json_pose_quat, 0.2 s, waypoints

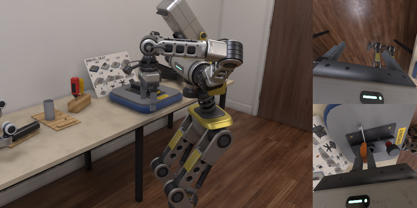R 30 -748 903, 19 11 -98, -52 86 0, 13. L 388 383 1086, 0 0 -100, 0 -100 0, 110. Base. Camera 714 1440 1528, -30 -88 -38, -95 31 2
{"right": {"position": [0.030, -0.748, 0.903], "rotation": [0.107, -0.267, 0.957, 0.029], "gripper": 0.013}, "left": {"position": [0.388, 0.383, 1.086], "rotation": [0.000, 1.000, 0.001, 0.000], "gripper": 0.110}, "base": [0.000, 0.000, 0.000]}

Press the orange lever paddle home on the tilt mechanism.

{"right": {"position": [0.002, -0.768, 0.904], "rotation": [0.102, -0.260, 0.960, 0.028], "gripper": 0.000}, "left": {"position": [0.388, 0.382, 1.086]}}
